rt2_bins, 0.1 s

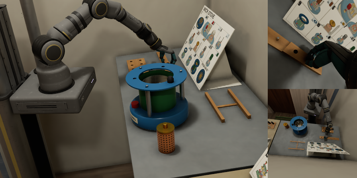R 495 386 32, 0 -1 -100, 100 10 0, 17, tips 13 23 104, 20 51 106, 5 53 105. Base. Camera 616 -1187 734, -17 87 -46, 98 14 -10

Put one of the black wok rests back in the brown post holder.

0 128 128 126 128 128 128 248 128 124 129 129 131 129 128 130 129 128 128 128
